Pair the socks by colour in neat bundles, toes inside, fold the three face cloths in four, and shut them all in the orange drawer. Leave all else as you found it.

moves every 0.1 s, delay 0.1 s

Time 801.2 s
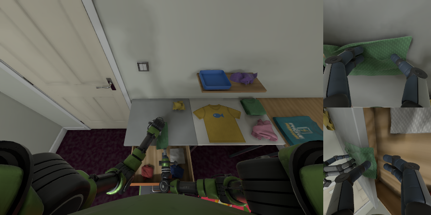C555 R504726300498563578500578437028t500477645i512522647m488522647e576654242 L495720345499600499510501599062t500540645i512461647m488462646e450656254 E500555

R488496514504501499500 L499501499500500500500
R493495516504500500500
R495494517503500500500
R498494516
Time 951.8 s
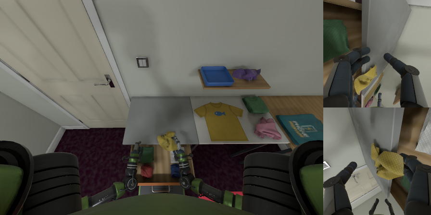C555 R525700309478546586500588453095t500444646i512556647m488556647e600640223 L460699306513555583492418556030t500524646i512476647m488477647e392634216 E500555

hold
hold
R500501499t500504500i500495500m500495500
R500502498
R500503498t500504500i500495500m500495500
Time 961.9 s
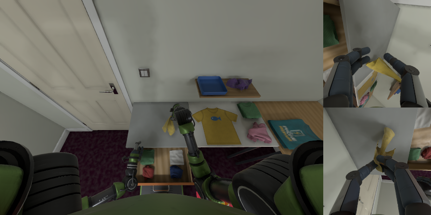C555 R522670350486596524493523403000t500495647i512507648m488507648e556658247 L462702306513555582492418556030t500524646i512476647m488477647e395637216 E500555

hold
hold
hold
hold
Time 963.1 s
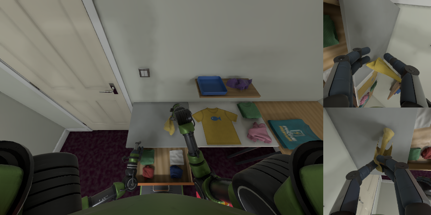C555 R522670350486596524493523403000t500495647i512507648m488507648e556658247 L462702306513555582492418556030t500524646i512476647m488477647e395637215 E500555

hold
hold
hold
hold
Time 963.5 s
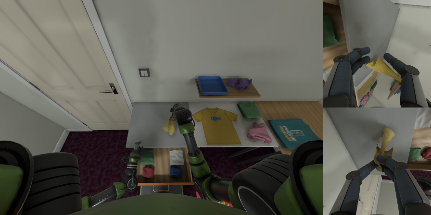C555 R522670350486596524493523403000t500495647i512507648m488507648e556658247 L462702306513555582492418556030t500524646i512476647m488477647e395637215 E500555

hold
hold
hold
R501498501499503501500 L503500502500499499500t500497500i500504500m500503500
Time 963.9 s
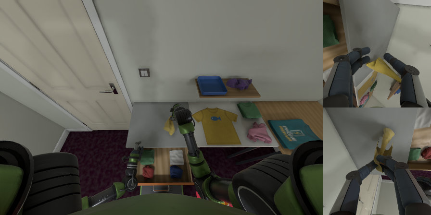C555 R522670350486596524493523403000t500495647i512507648m488507648e556658247 L462702306513555582492418556030t500524646i512476647m488477647e395637215 E500555

R501496503499506501500 L505500505500499498500t500495498i500503499m500503499
R501494506498510502500 L508501509499498496500t500498500i500503500m500503500
R500493508498514503500 L510501511499497495500t500495498i500503499m500503499
R501492510497518504500 L512501514499496494500t500501500i500501500m500501500
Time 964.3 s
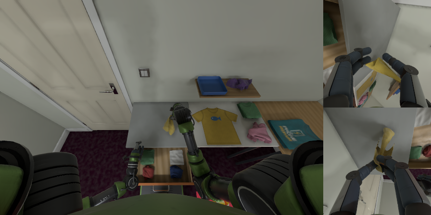C555 R522669351486596523486521403000t500495647i512507648m488507648e555658250 L463703308513555582488418557024t500521645i512479646m488479646e399639213 E500555

R501491511497520505500 L513502515499495493500t500501500
R501490512497521505500 L514502516499495493500t500502501
R501490511497521505500 L514502516499495492500
R501492510497519504500 L514502515498494490500
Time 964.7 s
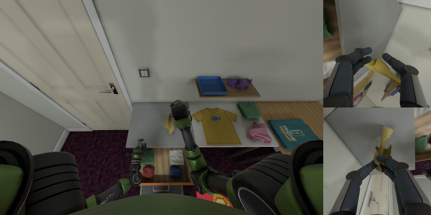C555 R522667354486596523467517407000t500495647i512507648m488506648e552657255 L467703312513555582481420557023t500521645i512480646m488480646e403642214 E500555

R501493508498515503500 L512502513497493487500
R501495507499512503500 L511503511497493484500
R501496506500510502500 L510503510496493481500
R501497505500509502500 L509503509496492480500
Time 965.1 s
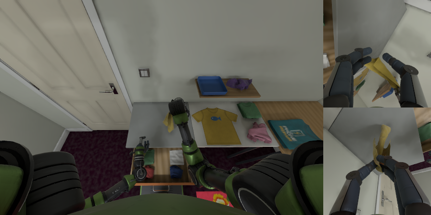C555 R522665358487596523449513415000t500495647i512507648m488506647e550656261 L471704317514556582466425557024t500521646i512480646m488480646e408645216 E500555

R501497505500509502500 L508502509496492480500
R501497505500509503500 L508502509496492480500
R501497505500508503500 L508503509496492480500
R501497505500508503500 L509503509496492480500
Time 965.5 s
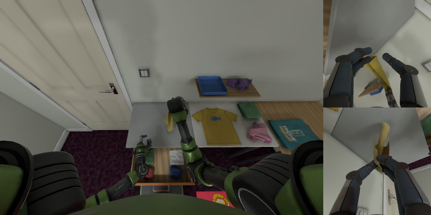C555 R522664360486596524439511421000t500495647i512507648m488506647e548655264 L474705321521555581443440556024t500521646i512480646m488480646e413648217 E500555

R501497505500508502500 L509503508496492480500
R501497505500509502500 L508503508496492481500
R501497504500509502500 L508502508496492481500
R500497504500508503500 L508502509496492480500
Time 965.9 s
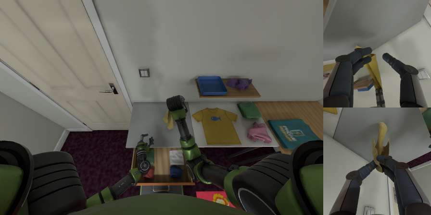C555 R523663362486596525433510426000t500495647i512507648m488506647e547655266 L476706323525554580428454553024t500521646i512480646m488480646e416649218 E500555

R500497504500508503500 L508503509496492480500
R501497505500508503500 L509503509496493480500
R501497505500509502500 L509503509496493480500
R501498505500509502500 L510503509496492480500
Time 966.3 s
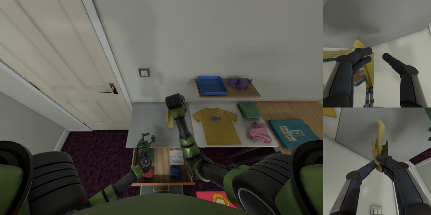C555 R523662364485595527425507434000t500495647i512507648m488506647e546654269 L479708327531551581415477547024t500521646i512480646m488480646e420651219 E500555

R501498505500509502500 L511504511496493481500
R501498506500511503500 L514505515497495485500
R501498507500514503500 L517507520499499489500
R501498508501517504500 L521508525501502493500
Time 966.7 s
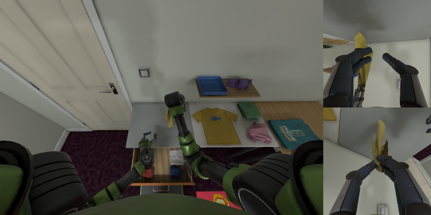C555 R523662366486595528418505443000t500495647i512507648m488506647e545653272 L483709331535547581409496541024t500521646i512480646m488480646e425653222 E500555

R501499508501519504500 L523508528502505496500
R501499508502520504500 L524508529502506498500
R501499507502519504500 L523508527502506499500
R500499505501515503500 L519507523502504499500
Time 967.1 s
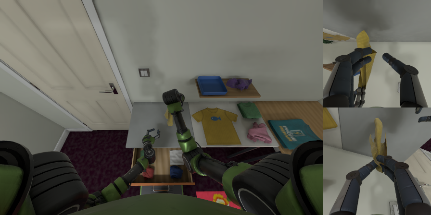C555 R523662369488594532409502459000t500495647i512507648m488506647e543652274 L490712339540544580411500545024t500521646i512480646m488480646e430655226 E500555

R500499504501511502500 L516505518502503499500
L510503511
hold
R501499500500501500500
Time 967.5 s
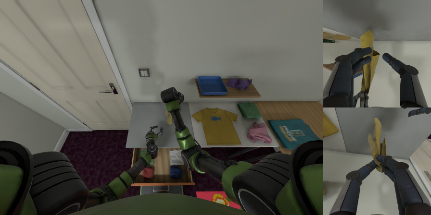C555 R523662370490593534404500472000t500495647i512507648m488506647e542651277 L495714346544542579412500548024t500521646i512480646m488480646e436657231 E500555

hold
hold
R500499499
hold
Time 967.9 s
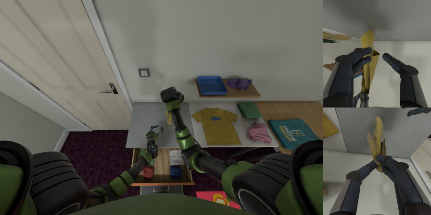C555 R523662371490593534404500473000t500495647i512507648m488506647e542651277 L496714346544542579413500549024t500521646i512480646m488480646e436657232 E500555

hold
R500499498
hold
R500499498
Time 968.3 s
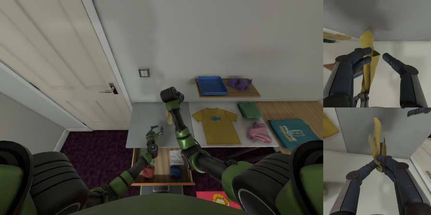C555 R523662371490593534404500473000t500495647i512507648m488506647e542651277 L496714346544542579413500549024t500521646i512480646m488480646e436657232 E500555

hold
hold
hold
R500499499
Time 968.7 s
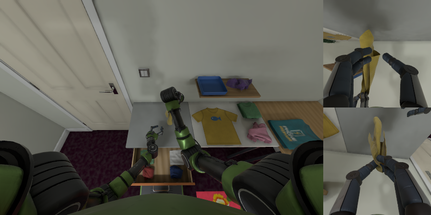C555 R523662371490593534404500473000t500495647i512507648m488506647e542651277 L496714346544542579413500549024t500521646i512480646m488480646e436657232 E500555

hold
hold
hold
hold
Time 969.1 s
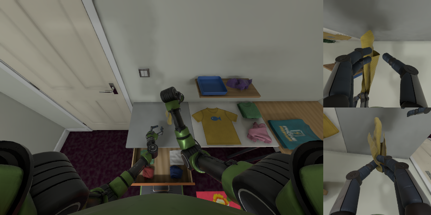C555 R523662371490593534404500473000t500495647i512507648m488506647e542651277 L496714346544542579413500549024t500521646i512480646m488480646e436657232 E500555

hold
hold
hold
hold
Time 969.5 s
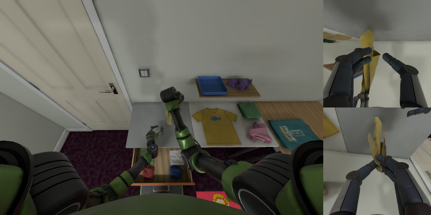C555 R523662371490593534404500473000t500495647i512507648m488506647e542651277 L496714346544542579413500549024t500521646i512480646m488480646e436657232 E500555

hold
hold
hold
hold
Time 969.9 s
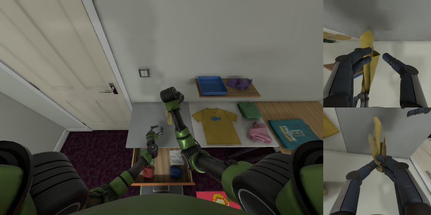C555 R523662371490593534404500473000t500495647i512507648m488506647e542651277 L496714346544542579413500549024t500521646i512480646m488480646e436657232 E500555

hold
hold
hold
hold
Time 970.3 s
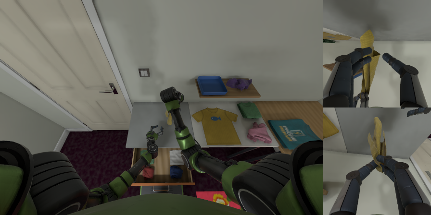C555 R523662371490593534404500473000t500495647i512507648m488506647e542651277 L496714346544542579413500549024t500521646i512480646m488480646e436657232 E500555

hold
L503498502501499500500
L507496505502498500500
L511494508504497499500
L514493511506495498500
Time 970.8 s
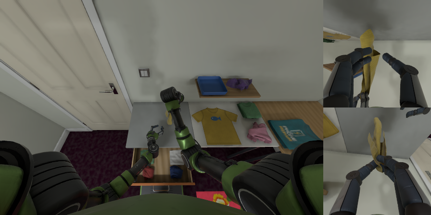C555 R523662371490593534404500473000t500495647i512507648m488506647e542651277 L497713348543540581412500547024t500521646i512480646m488480646e438657234 E500555

L516492513507494497500
L518490515508493496500
L519490516508493496500
L519490517508493496500
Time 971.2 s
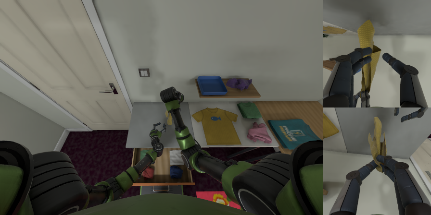C555 R523662371490593534404500473000t500495647i512507648m488506647e542651277 L502711352539533586409499541024t500521646i512480646m488480646e441658238 E500555

L518491518507493497500
L516491519507493497500
L514492519506494498500
L512494519505495498500
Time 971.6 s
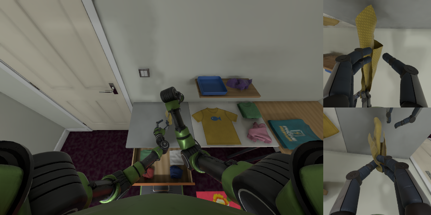C555 R523662370490593534404500473000t500495647i512507648m488506647e542651277 L508707359532523592406500533024t500521646i512480646m488480646e450658248 E500555

L509495516504496499500
L506496513503497499500
L504497508
hold
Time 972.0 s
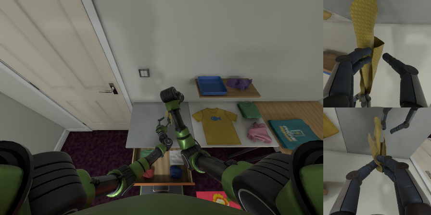C555 R523662370490593534404500473000t500495647i512507648m488506647e542651277 L510706364529519594405500530024t500521646i512480646m488480646e455657252 E500555

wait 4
L499499499
hold
hold
hold
L500500500
L501500502
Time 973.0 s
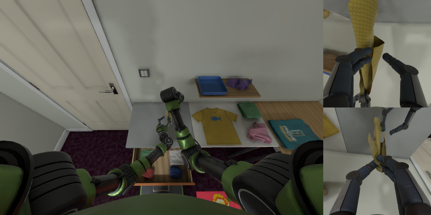C555 R523662370490593534404500473000t500495647i512507648m488506647e542651277 L510706364529519594404500530024t500521646i512480646m488480646e455657253 E500555

L502500504
L502500506
L502499508
L501499509
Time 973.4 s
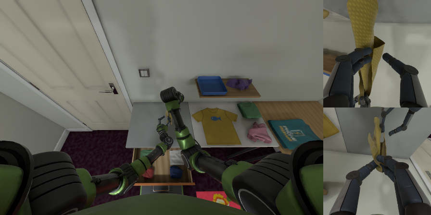C555 R523662370490593534404500473000t500495647i512507648m488506647e542651277 L511706366529519594404500530024t500521646i512480646m488480646e457657254 E500555

L500500509
L499500509
L499499509
L498499508
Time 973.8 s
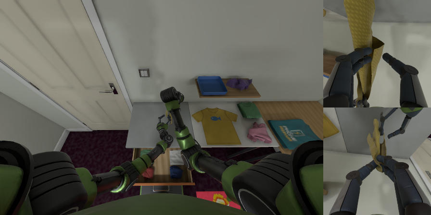C555 R523662370490593534404500473000t500495647i512507648m488506647e542651277 L511706370529519594405500530024t500521646i512480646m488480646e458656256 E500555

L498499506
L498499505
hold
hold
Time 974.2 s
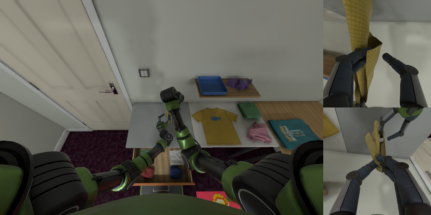C555 R523662370490593534404500473000t500495647i512507648m488506647e542651277 L510706372529519594404500530024t500521646i512480646m488480646e459656257 E500555

hold
hold
hold
hold
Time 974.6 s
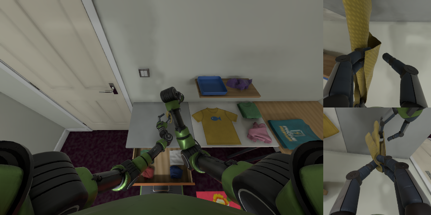C555 R523662370490593534404500473000t500495647i512507648m488506647e542651277 L510706372529519594404500530024t500521646i512480646m488480646e459656258 E500555

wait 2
Lt500495500i500504500m500504500
hold
Lt500495500i500504500
Lt500495500i500504500m500504500
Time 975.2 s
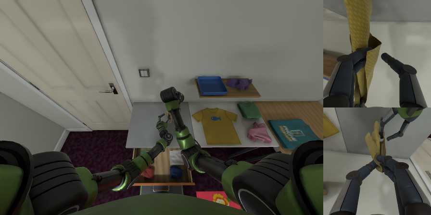C555 R523662370490593534404500473000t500495647i512507648m488506647e542651277 L510706372529519594404500530017t500517646i512483646m488483646e459656258 E500555

Lt500495500i500504500m500504500
Lt500495500i500504500
Lt500495500i500505500m500504500
Lt500495500i500504500m500504500
